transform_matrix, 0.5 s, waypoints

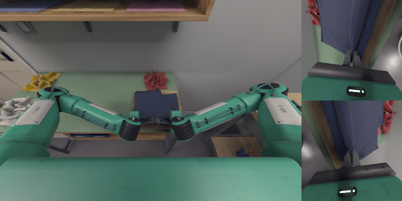R 419 -122 885, 65 1 -76, 76 1 65, 8. L 416 81 883, 65 1 -76, -76 -1 -65, 8. Base. Head 0 52. Camera 129 0 1422, 61 0 -79, 0 -100 0
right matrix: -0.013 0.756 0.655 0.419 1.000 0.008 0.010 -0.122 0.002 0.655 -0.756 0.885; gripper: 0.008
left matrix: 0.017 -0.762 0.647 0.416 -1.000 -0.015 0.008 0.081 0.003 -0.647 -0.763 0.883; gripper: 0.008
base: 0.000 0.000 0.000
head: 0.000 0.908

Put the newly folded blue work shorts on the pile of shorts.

right matrix: -0.012 0.812 0.583 0.412 1.000 0.008 0.009 -0.121 0.003 0.584 -0.812 0.882; gripper: 0.033
left matrix: 0.018 -0.809 0.588 0.413 -1.000 -0.015 0.009 0.083 0.002 -0.588 -0.809 0.882; gripper: 0.033
